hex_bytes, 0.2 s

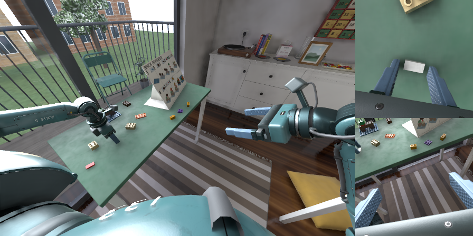R 199 256 271, -54 56 62, 73 -5 68, 110. L -314 465 371, 10 99 10, 74 -1 -67, 45. Base. Camera 483, 0 67 75, 100 0 0

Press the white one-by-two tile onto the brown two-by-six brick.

8008008008008008000008008018128008008009E8800800800
